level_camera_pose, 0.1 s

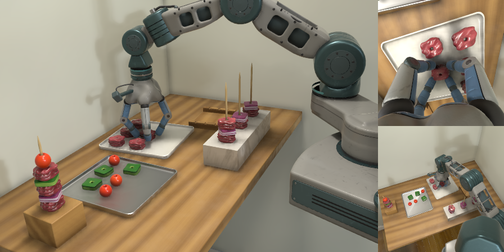R -145 481 1076, 0 100 0, -12 0 99, 39, tips 0 -30 158, 30 0 157, 0 28 158, -31 0 158. Base. Camera 507, -2 40 92, 100 5 0
R464620519500600500488500599039t500500500i500500500m500500500r500500500 B500500500

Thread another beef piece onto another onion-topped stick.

R464620519500600500488500599022t500506498i492500498m500494497r509500497
